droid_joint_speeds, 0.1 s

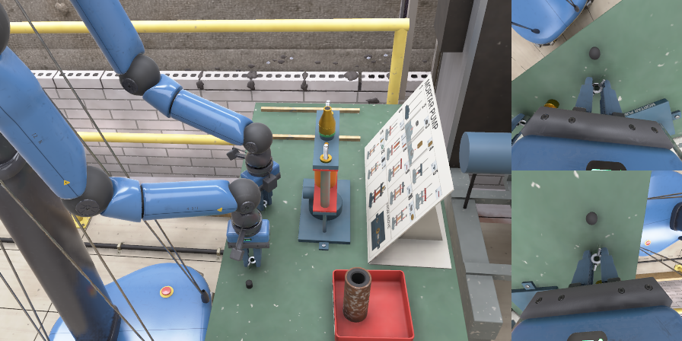R joints -16 4 71 0 -75 -71, 428 -116 21, 0 0 -100, -100 5 0, 18. L joints -21 12 61 0 -73 -27, 455 74 20, 0 0 -100, 74 67 0, 18. Torso joints 818. Base. Camera 521 -893 1048, -6 73 -68, 100 1 -8

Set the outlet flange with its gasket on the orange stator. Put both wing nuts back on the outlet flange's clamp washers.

[0.01, -0.03, 0.41, 0.02, -0.42, -0.14, 0.89, 0.04, -0.09, 0.49, 0.00, -0.39, 0.04, 0.90, 0.000, 0.000, 0.000, 0.00]
